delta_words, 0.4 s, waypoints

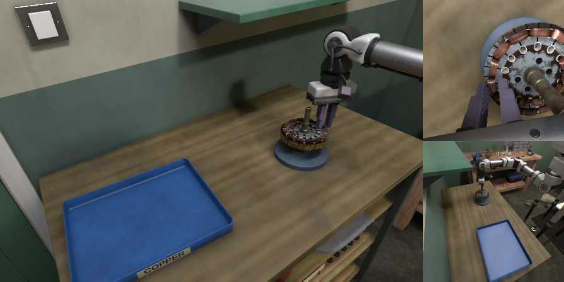R 299 421 659, -1 100 -1, -99 -1 -16, 16. Base. Camera 522, -3 58 81, 100 5 0

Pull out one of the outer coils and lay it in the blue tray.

R down 8 tipaway 0 B500500500
